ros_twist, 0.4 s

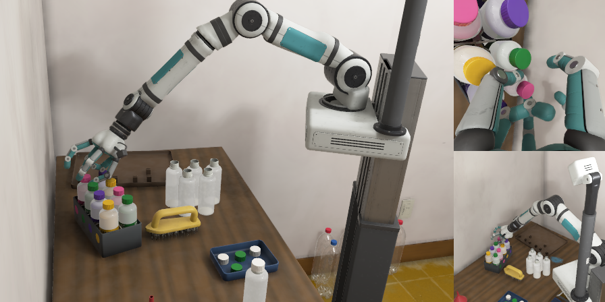R 781 317 154, 48 47 -74, 87 -37 33, 60, tips 0 -29 149, 55 -17 147, 34 46 146, -18 20 148, 20 6 93. Base. Camera 226 1565 854, 11 -90 -41, -99 -15 6

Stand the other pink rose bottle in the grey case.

twist: {linear: {x: -0.005, y: -0.001, z: 0.102}, angular: {x: 0.00, y: 0.00, z: 0.00}}
gripper: {position: 0.060}
thumb: {thumb_x: 0.000, thumb_y: 0.000, thumb_z: 0.000}
index: {index_x: 0.000, index_y: 0.000, index_z: 0.000}
middle: {middle_x: 0.000, middle_y: 0.000, middle_z: 0.000}
ring: {ring_x: 0.003, ring_y: 0.004, ring_z: -0.003}
little: {little_x: 0.000, little_y: 0.000, little_z: 0.000}
cmd_vel: {linear: {x: 0.000, y: 0.000}, angular: {z: 0.000}}
